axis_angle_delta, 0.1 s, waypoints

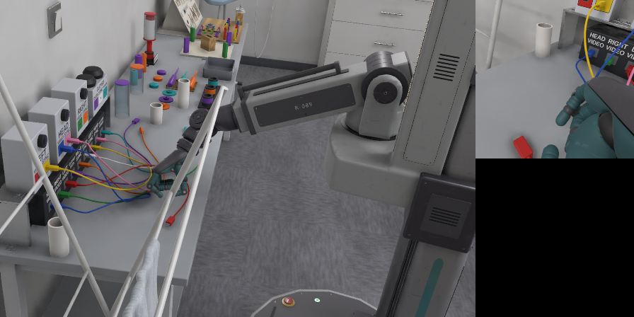R 523 214 53, -27 42 -87, 84 54 0, 10, tips 17 27 104, 18 69 106, 6 36 87, -9 31 78, -18 32 70. Base. Camera 51 1366 874, 22 -85 -48, -95 -30 10

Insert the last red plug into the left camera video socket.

position: -0.2 0.0 -2.6; rotation: -0.97 0.23 -0.03 0.3; gripper: 1.1; thumb: 0.1 -0.1 0.0; index: 0.0 0.1 0.0; middle: 0.0 0.0 0.0; ring: 0.0 0.0 -0.1; little: 0.0 0.0 0.1
base: 0.0 0.0 0.0
